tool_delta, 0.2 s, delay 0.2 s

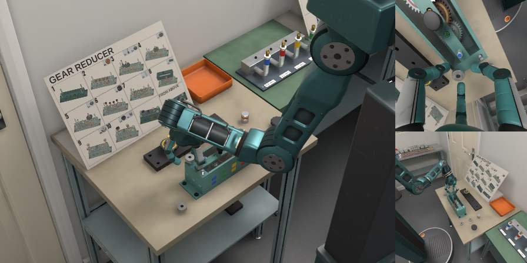R -38 1146 1037, 0 100 0, -44 0 -90, 47, tips 0 -34 153, 27 15 152, -26 15 153. Base. Camera 1243, -1 71 71, 100 1 0

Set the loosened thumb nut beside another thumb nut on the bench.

R500499499500500500499t500502499i499500499m500499499 B500500500
